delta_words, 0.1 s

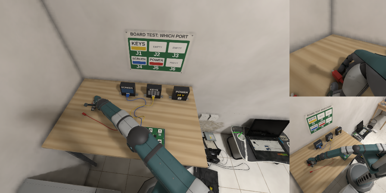R -390 736 515, -60 80 -4, -7 0 100, 19, tips 17 23 107, 17 70 108, 6 43 74. Base. Head 38 51. Camera 734, 0 77 63, 100 0 0

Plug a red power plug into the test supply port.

R right 0 tipaway 0 close 2t501502500i501498500m499500500 B500500500
